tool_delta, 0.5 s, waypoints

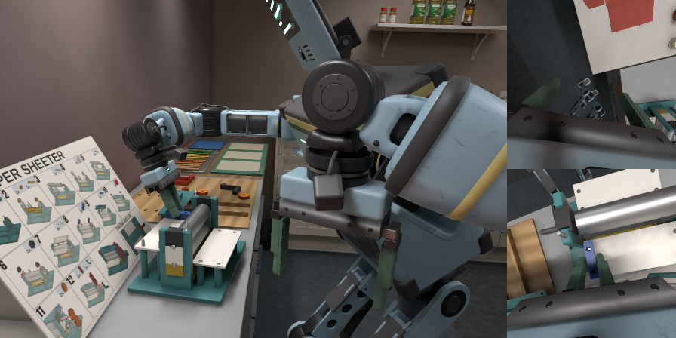R -185 358 847, 40 91 -7, -17 0 -99, 21. L 93 232 362, 0 100 0, -85 1 52, 110. Base. Camera 471, 1 27 96, 100 -3 0

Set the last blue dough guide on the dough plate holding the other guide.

R513500469500501500500 L500501500 B500500500
